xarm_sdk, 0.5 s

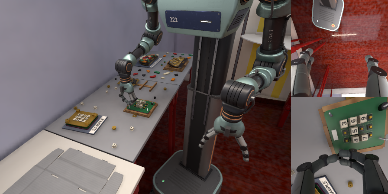R 215 -321 51, 0 0 -100, -14 99 0, 2, tips 0 -12 129, 12 7 130, -12 7 130. L 262 250 115, 0 0 -100, -21 98 0, 126, tips 0 75 145, 12 -74 147, -12 -74 147. Base. Camera 747 362 621, -60 -60 -53, -68 73 -6
right.set_servo_cartesian([214.9, -320.9, 50.7, 179.9, 0.0, -172.0])
right.set_gripper_position(15)
right.move_thumb(0.0, -12.4, 129.0)
right.move_index(11.5, 6.6, 130.3)
right.move_middle(-11.5, 7.2, 130.4)
left.set_servo_cartesian([262.2, 249.7, 115.4, 179.9, 0.0, -167.8])
left.set_gripper_position(850)
left.move_thumb(0.0, 75.1, 145.4)
left.move_index(11.5, -74.1, 146.5)
left.move_middle(-11.5, -74.1, 146.5)
base.move(0.0, 0.0, 0.0)

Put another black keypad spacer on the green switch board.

right.set_servo_cartesian([213.9, -320.7, 32.2, 180.0, 0.0, -172.1])
right.set_gripper_position(2)
right.move_thumb(0.0, -10.4, 127.4)
right.move_index(11.5, 5.4, 129.4)
right.move_middle(-11.5, 3.6, 128.6)
base.move(0.1, 0.1, 0.0)
